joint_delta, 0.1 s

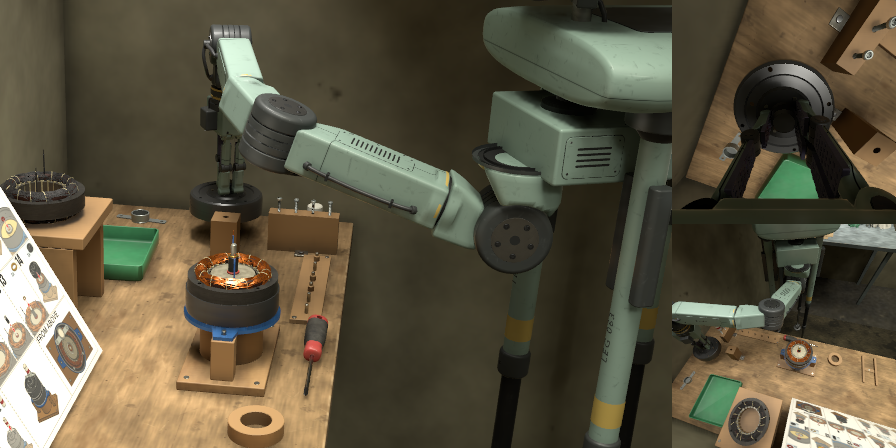R joints 20 107 87 77 74 96 75, 517 -511 107, 0 -1 -100, -12 99 0, 28. Torso joints 598. Base. Camera 994 1333 768, -33 -87 -36, -94 33 6

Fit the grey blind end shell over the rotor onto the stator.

R453534463526468534507472 B500500500
